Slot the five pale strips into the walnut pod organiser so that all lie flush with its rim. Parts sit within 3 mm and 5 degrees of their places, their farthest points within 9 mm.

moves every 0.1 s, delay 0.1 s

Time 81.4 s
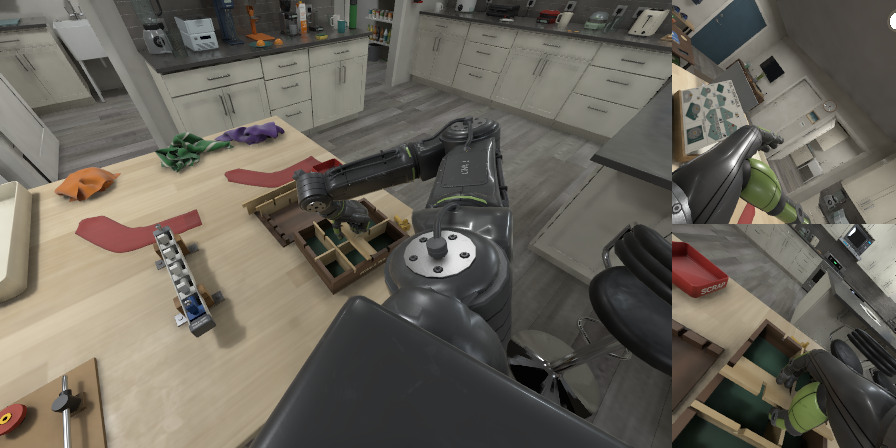C547 R509630365500600500583500556033t515522625i524569626m507572626r490540566l479539559e559559349 L378515265475493597597498525096t515512623i521394624m504394625r487393622l472396602e392584194 E443546

Ri500493500m500496501
Rm500496500
Rm500499500
Rt500506500i499495498m499498499r500500499
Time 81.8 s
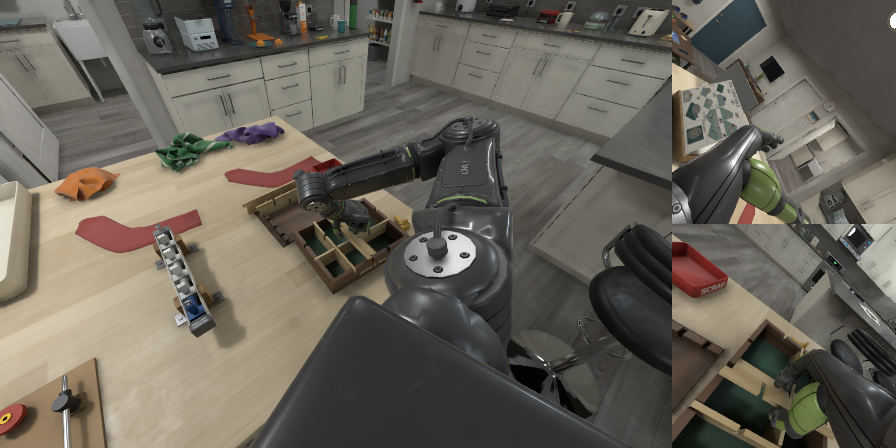C547 R509630366500600500583500555027t515522624i524562627m507566626r490540566l479539559e559559349 L378515265475493597597498525096t515512623i521394624m504394625r487393622l472396602e392584194 E443546

Rt500508499i499494498m499498499r500500498l500501498
Rt500508499i499493498m500497499r500500497l501500497
Rm500497499r500500497
Rt501507499i499493498m500497499r500500497l500500498
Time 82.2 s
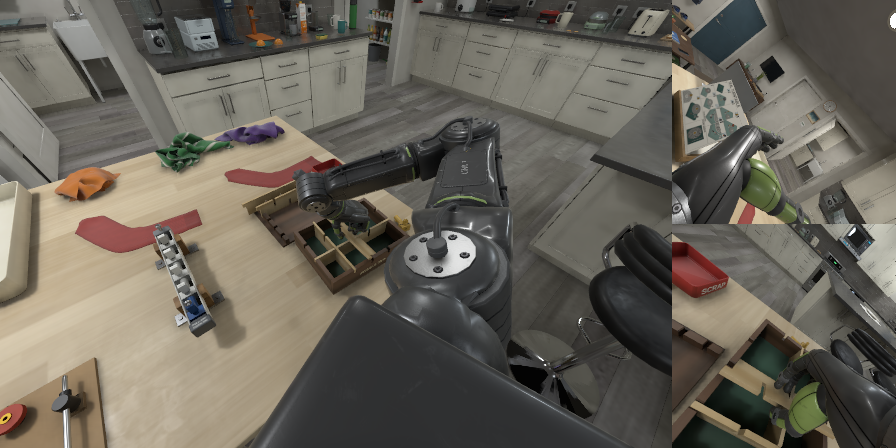C547 R509630365500600500583500556022t515524624i524560626m506563625r490540564l479539558e559560349 L378515265475493597597498525096t515512623i521394624m504394625r487393622l472396602e392584194 E443546

Rt501508498m500497499r500500497l500501498
Rt501509498i499493498m500497499l500501498
Rt501510498m500497499r500501497l501501498
Ri499494498l500501498
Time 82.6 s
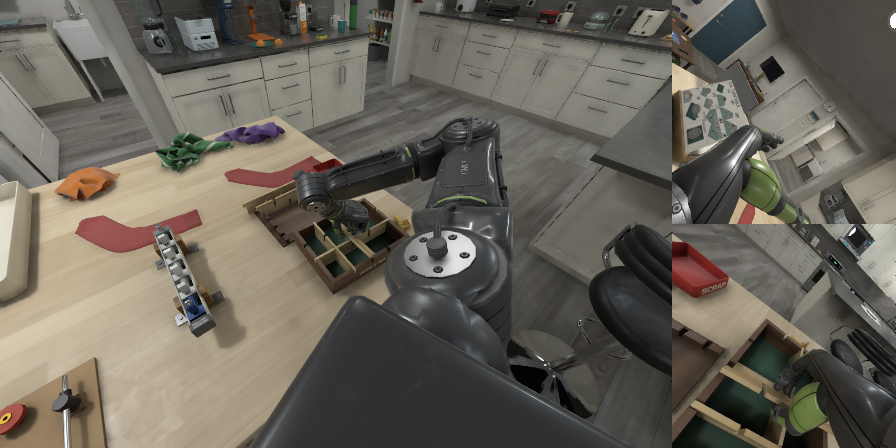C547 R509630365500600500583500556015t515528623i524557625m506560624r491540561l479540555e559560349 L378515265475493597597498525096t515512623i521394624m504394625r487393622l472396602e392584194 E443546

Rt500507498i499494498m500497499l500501498
Rt500507498i498494498m500497499r499501499
Rt500508498i498492498m500495499
Rt501509498m500494499r499501499
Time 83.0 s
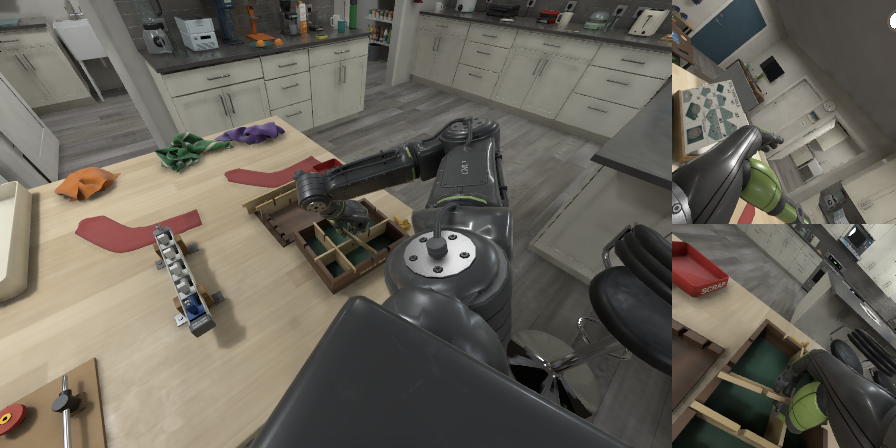C547 R509630365500600500583500556006t515534622i523553624m506558623r490541558l479541553e559560348 L378515265475493597597498525096t515512623i521394624m504394625r487393622l472396602e392584194 E443546

Rt501511497i499492498m499493498r500501499
Rt501513496i499491497m499493497
Rt501514496i498490497m499491497r500501499l500500499
Rt502516495m500490496
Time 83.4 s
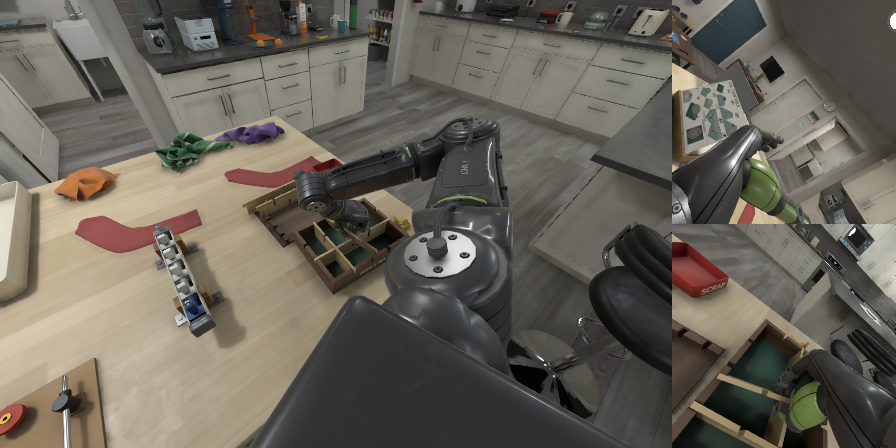C547 R509630366500600500583500556004t515535623i523552625m506556624r490542558l478541552e559559348 L378515265475493597597498525096t515512623i521394624m504394625r487393622l472396602e392584194 E443546

Rt502517494i497490496m500490495r500501499
Rt502516494r500501499l500501499
R500501499499500501500t502514496i498491497m499492496
R500501499499501502500t502512496i499492497
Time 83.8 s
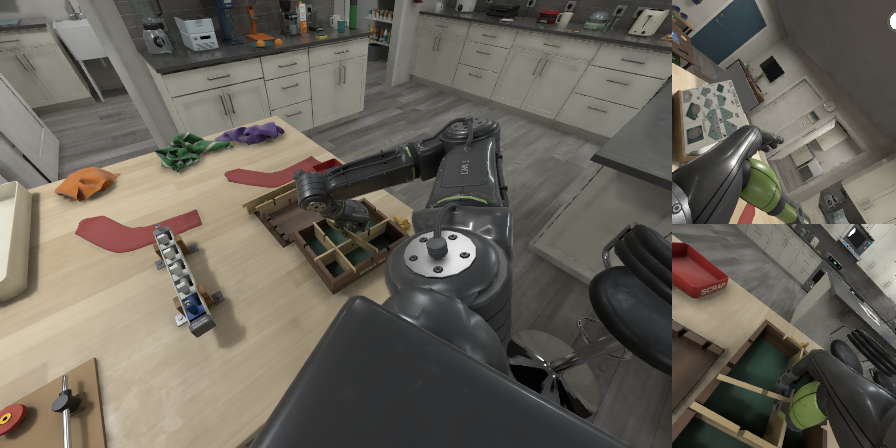C547 R509630366500600500583500556003t515535623i523551625m507555624r490543557l478541552e559559349 L378515265475493597597498525096t515512623i521394624m504394625r487393622l472396602e392584194 E443546

R501501499498503505500i499493497m499493497
R502501499496505508500t502511497
R502501499495505509500i498494498
R502501499495505509500t502511497i498495498
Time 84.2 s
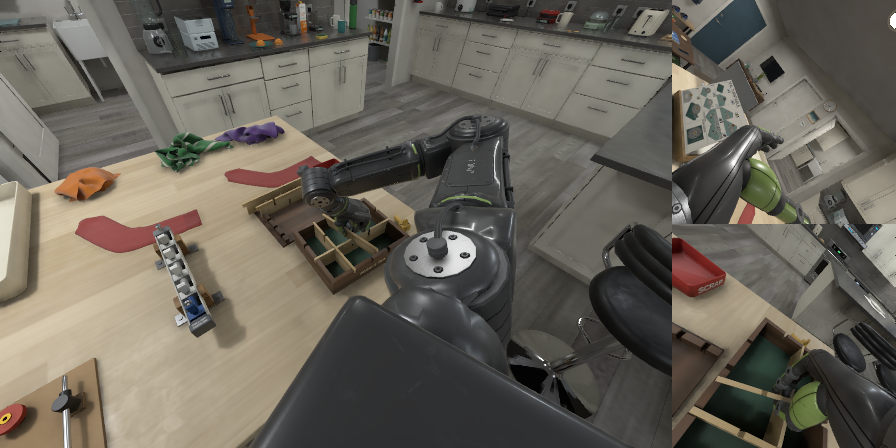C547 R509630366493600497585507552003t514535623i524550625m507555624r490543556l478542551e562558347 L378515265475493597597498525096t515512623i521394624m504394625r487393622l472396602e392584194 E443546

R501501499496506509500t502511497
R501502499496505508500
R501502499497504506500
R500502498498503504500
